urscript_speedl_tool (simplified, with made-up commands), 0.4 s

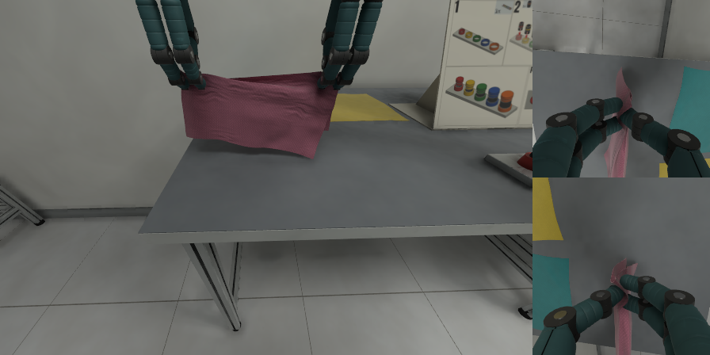R 93 57 296, -1 98 19, 4 19 -98, 0, tips 0 -6 144, 12 7 146, -12 6 145. L -106 56 289, 0 98 18, -4 -18 98, 0, tips 0 7 144, 12 -7 145, -12 -4 146. Base. Head 0 40. Camera 196, 0 64 77, 100 0 0

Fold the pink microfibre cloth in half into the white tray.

right: speedl(in_tool([0.010, -0.027, -0.071, 0.31, 0.01, 0.04]), a=5)
right: rq_move(255)
right: set_thumb([0.000, 0.000, 0.000])
right: set_index([0.000, 0.000, 0.000])
right: set_middle([0.000, 0.000, 0.000])
left: speedl(in_tool([-0.011, 0.036, -0.070, -0.34, -0.01, 0.06]), a=5)
left: rq_move(255)
left: set_thumb([0.000, 0.000, 0.000])
left: set_index([0.000, 0.000, 0.000])
left: set_middle([0.000, 0.000, 0.000])
set_base([0.000, 0.000, 0.000])
set_head([0.00, 0.00])
